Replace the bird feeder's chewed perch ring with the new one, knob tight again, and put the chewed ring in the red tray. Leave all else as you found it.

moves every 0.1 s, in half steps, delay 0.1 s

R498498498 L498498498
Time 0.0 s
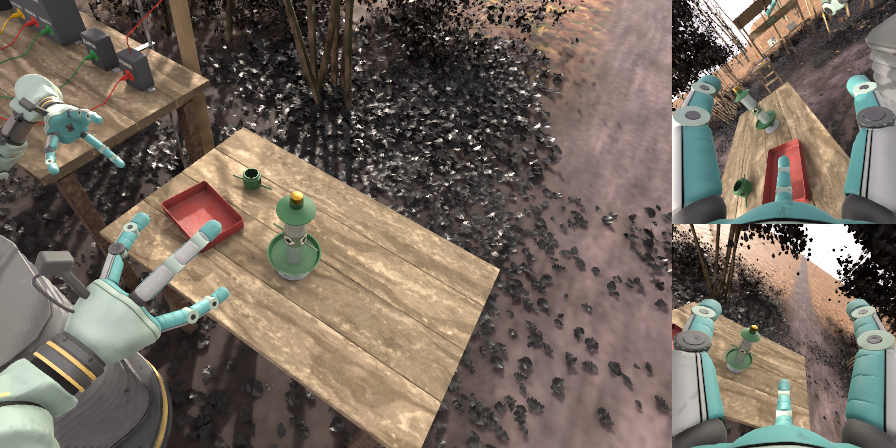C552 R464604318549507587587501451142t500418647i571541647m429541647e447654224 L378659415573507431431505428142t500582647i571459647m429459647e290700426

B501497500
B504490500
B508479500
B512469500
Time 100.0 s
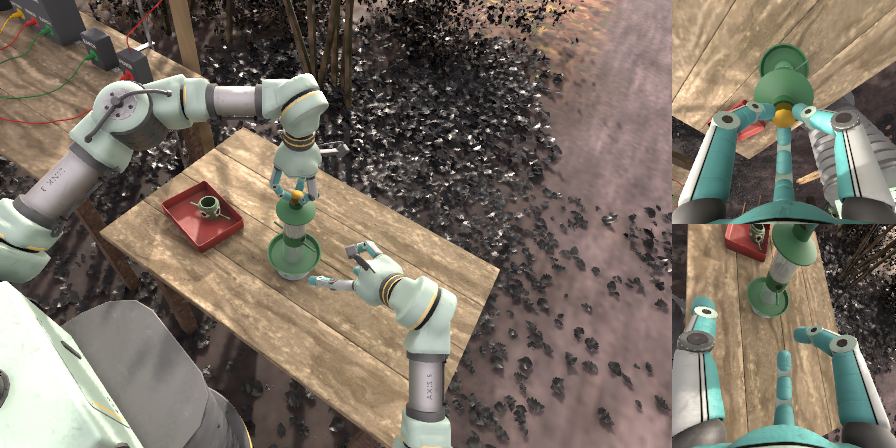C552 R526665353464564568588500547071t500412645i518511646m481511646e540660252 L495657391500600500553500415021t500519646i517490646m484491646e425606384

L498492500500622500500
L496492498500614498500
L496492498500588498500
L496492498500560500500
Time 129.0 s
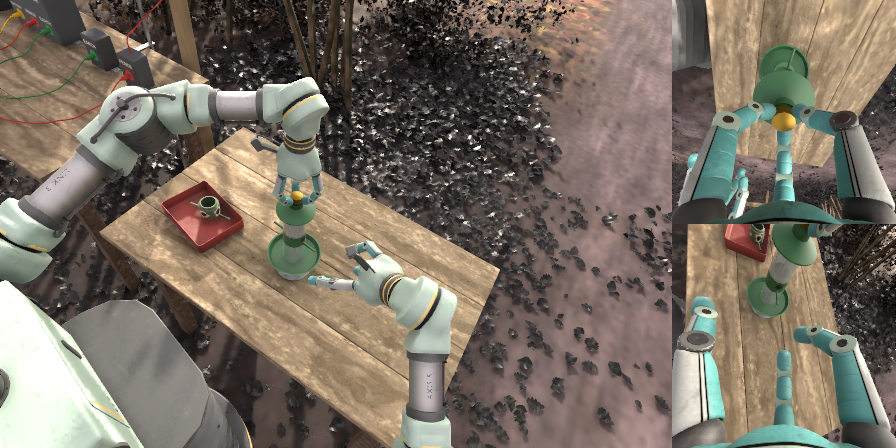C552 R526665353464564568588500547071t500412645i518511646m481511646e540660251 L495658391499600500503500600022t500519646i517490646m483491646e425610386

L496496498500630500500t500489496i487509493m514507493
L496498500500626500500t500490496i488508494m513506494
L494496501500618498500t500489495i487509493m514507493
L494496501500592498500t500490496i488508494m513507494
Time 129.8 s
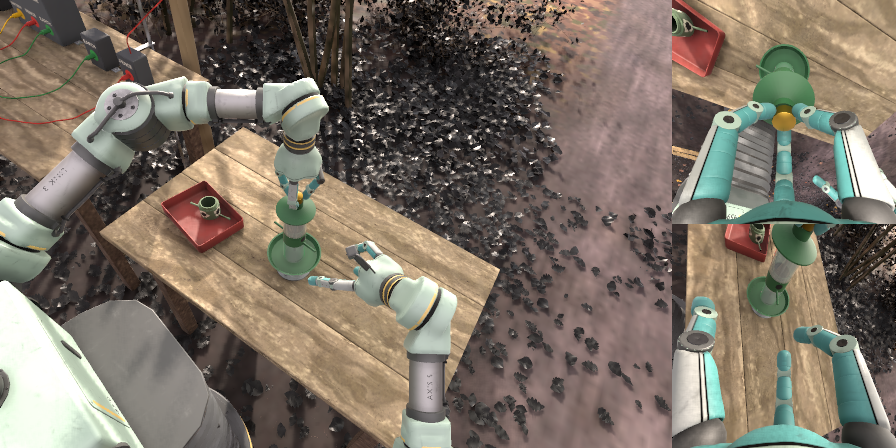C552 R526665353464564568588500547071t500412645i518511646m481511646e540660251 L495658391500600500594500533022t500519646i517491647m483491646e425608385

hold
L496496500500500500500
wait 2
L496498500500498500500t500493497i492506496m508505496
L496498500500494500500t500498499i497502499m503502499
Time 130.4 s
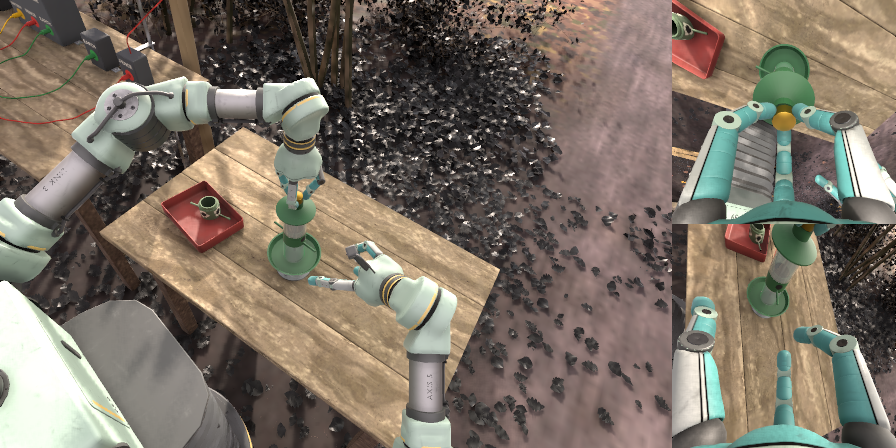C552 R526665353464564568588500547071t500412645i518511646m481511646e540660251 L495658391500600500594500533022t500519646i517491647m483490646e425608385

L496498500500482500500t500501500i501500500m499500500
L496498500500464500500t500502500i502499500m498499500
L496498500500434500500t500503500i503498500m497499500
L496498498500406500500t500503500
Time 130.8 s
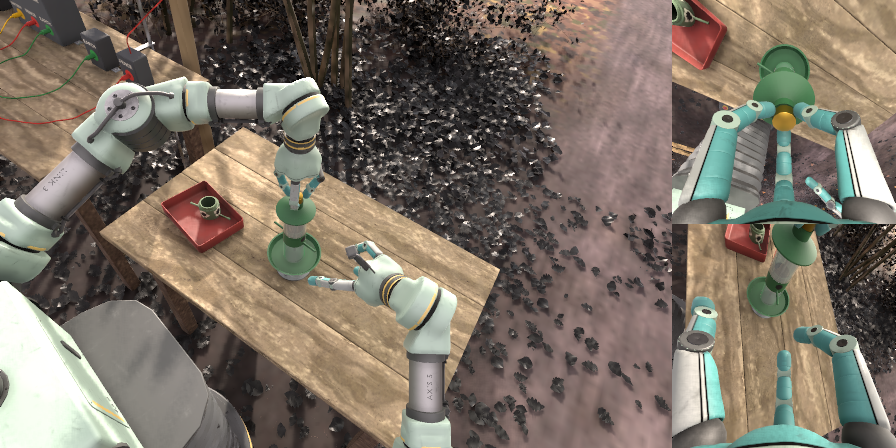C552 R526665353464564568588500547071t500412645i518511646m481511646e540660251 L495658392499600500585500553027t500522646i519490647m481489647e425608385

L496498498500384500500t500502500m498499500
L496498498500376498500i501499500
L496498498500370500500
L496498498500370500500
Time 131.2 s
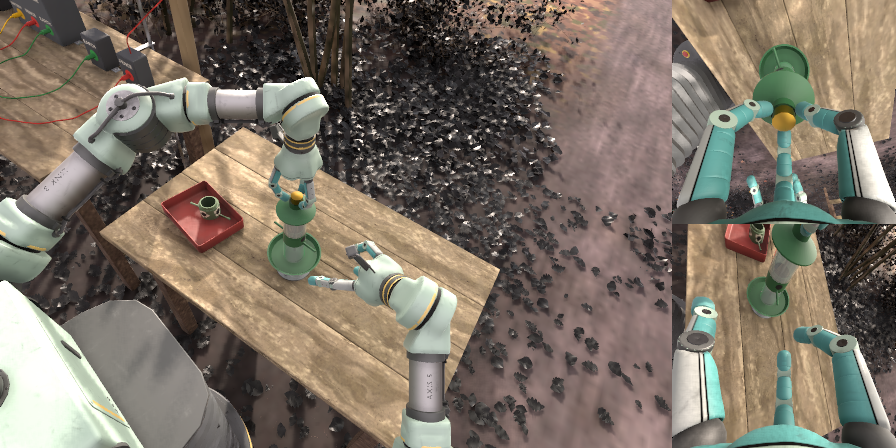C552 R526665353464564568588500547071t500412645i518511646m481511646e540660251 L495658392500600500512500599031t500524646i521489647m479488647e425610385

L496498498500370500500t500501500
L496498500500370500500e508516501
L496498500500370500500i500499500
L496498498500368500500
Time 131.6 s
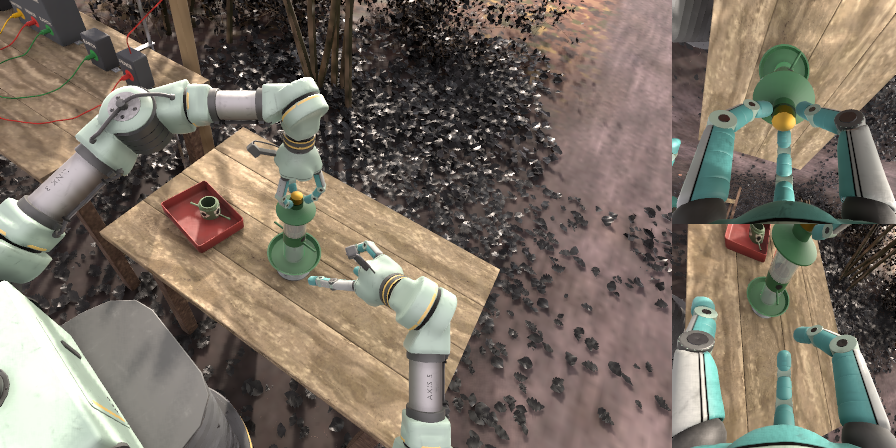C552 R526665353464564568588500547071t500412645i518511646m481511646e540660251 L495658392500600500443500582032t500525647i521488647m479488647e425611386

L496496498500368500500
L496498498500370500500
L496498500500376500500
L496498500500384500500e510518501
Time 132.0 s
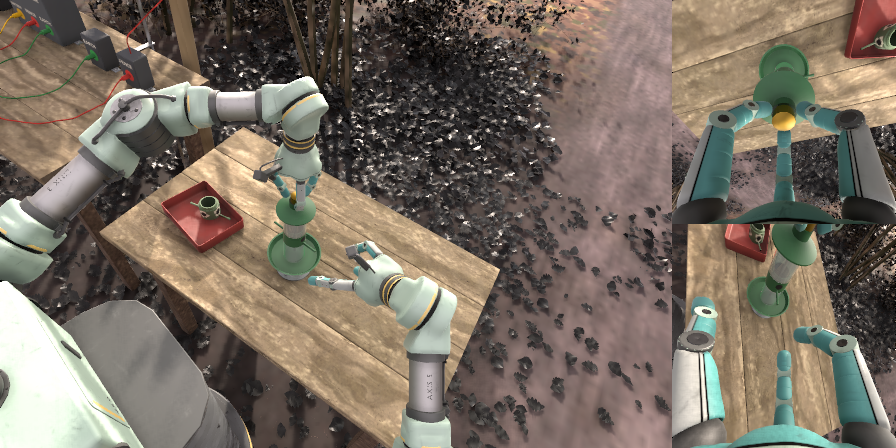C552 R526665353464564568588500547071t500412645i518511646m481511646e540660251 L495658391500600500401500513032t500525647i521488647m479488647e426613387

L496498498500408500500
L496498498500438500500
L496498498500468500500
hold
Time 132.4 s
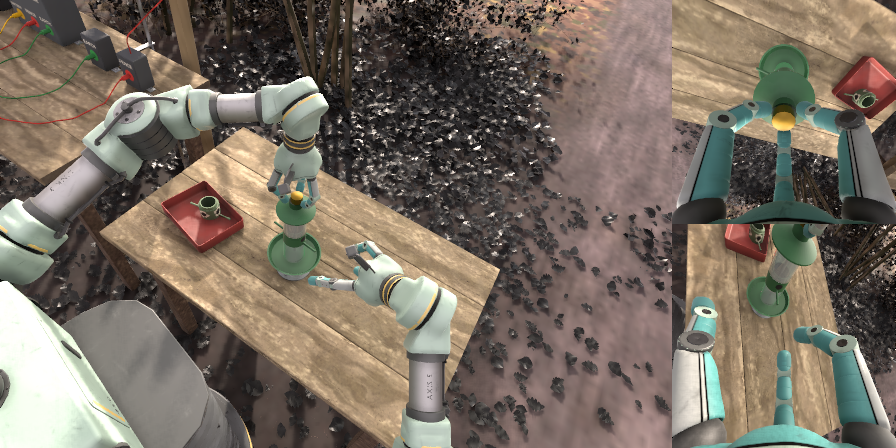C552 R526665353464564568588500547071t500412645i518511646m481511646e540660251 L495658391500600500406500467032t500525647i521488647m479488647e426615387

hold
hold
L496498500500502500500t500495500i495503500m505503500
L496498500500506500500
L496498498500518500500t500495500i495503500m505503500
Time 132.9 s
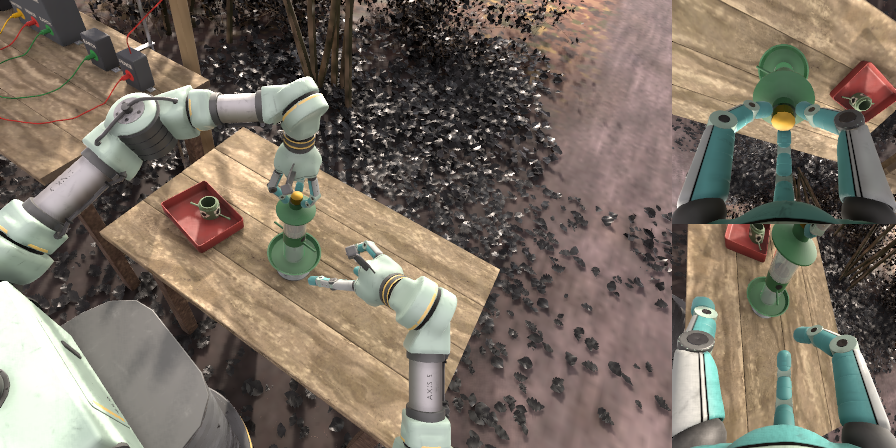C552 R526665353464564568588500547071t500412645i518511646m481511646e540660251 L495658392500600500405500467026t500521647i519489647m482490647e426615387

L496498498500534498500t500495500i499501499m505503499
L496498498500558498500t500496498i494504497m506503497
L496498500500578500500t500490495i486510492m515507492
L496498498500590500500t500488494i482512490m519509490
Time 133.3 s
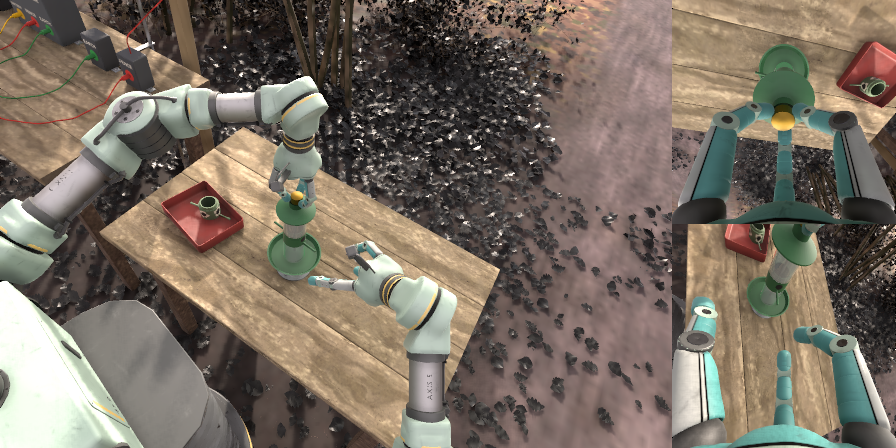C552 R526665353464564568588500547071t500412645i518511646m481511646e540660251 L495659392500600500400500507023t500519646i517489647m483491647e426614387

L496498498500592500500
L496496498500592500500m518507491
L496496498500590500500i484511491
L496496498500578500500
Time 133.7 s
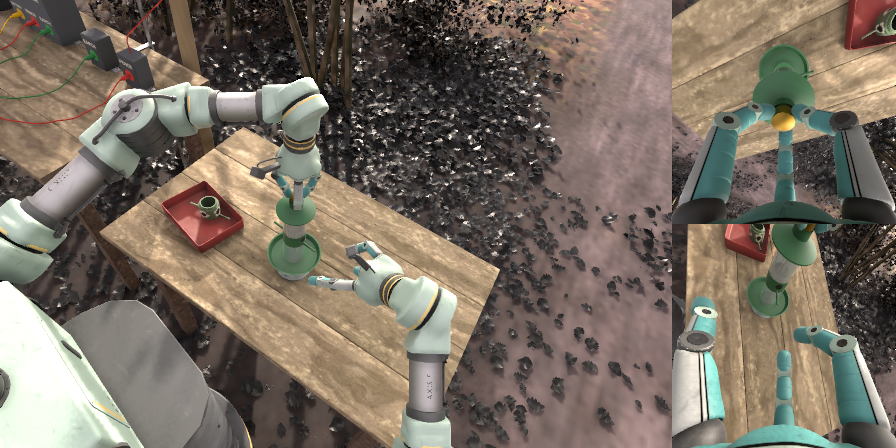C552 R526665353464564568588500547071t500412645i518511646m481511646e540660251 L495659391499600500421500561022t500519646i516489646m482492647e426612386

L496496498500562498500i485512491m519506491
L496496498500550498500
L496496500500546500500t500487493i483514489m521506489
L496496500500546500500t500485492i481515488m524508487
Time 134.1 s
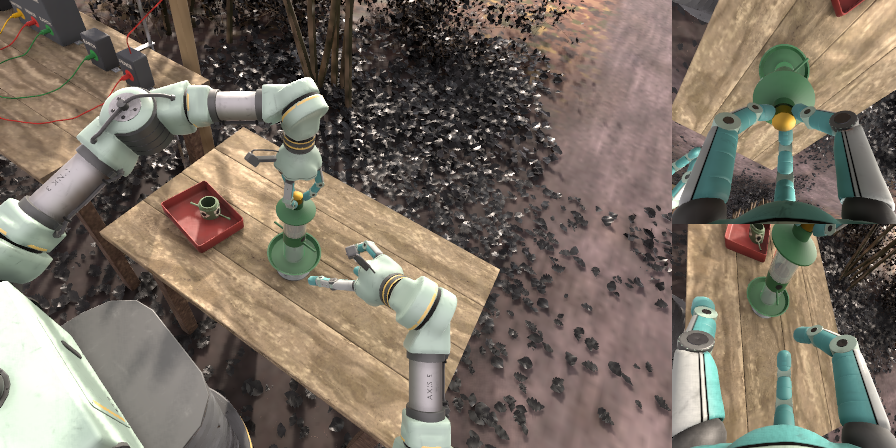C552 R526665353464564568588500547071t500412645i518511646m481511646e540660251 L495659391500600500442500582022t500519646i516489646m483492647e425611386

L496496498500546500500t500483491i480517486m526509485
L496496498500546500500
L496496498500546500500
L496496498500546500500m526508486
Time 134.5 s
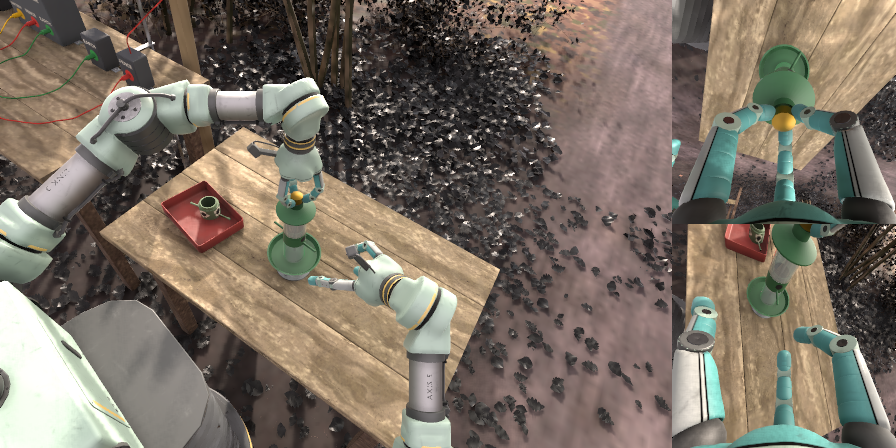C552 R526665353464564568588500547071t500412645i518511646m481511646e540660251 L495659391499600500469500595021t500519646i515489646m483492646e425611385

L496496498500546500500
L496496498500536500500
L496496498500526498500
L496496498500518498500
